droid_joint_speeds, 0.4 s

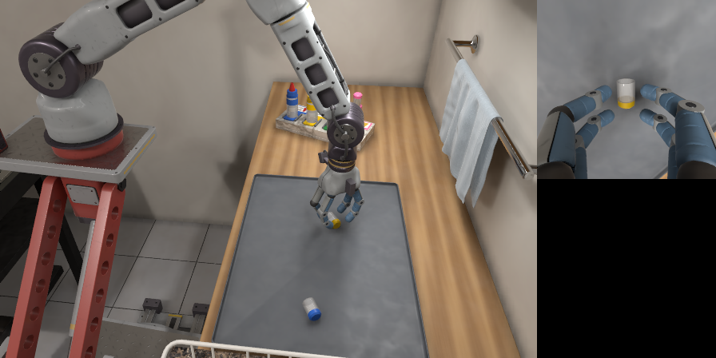R joints 88 57 94 0 29 -33, 208 -593 41, 0 1 -100, 58 -81 0, 35, tips 18 -26 147, 18 26 147, -18 26 146, -18 -25 147. Torso joints 562. Base. Camera -582 -596 739, 78 17 -60, 20 -98 -1

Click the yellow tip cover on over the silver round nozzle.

[0.01, 0.07, -0.01, 0.01, -0.07, -0.01, 0.72, 0.000, 0.000, 0.000, 0.000, 0.000, 0.000, 0.000, 0.000, 0.000, 0.000, 0.000, 0.000, 0.000, 0.000, 0.000, 0.000]
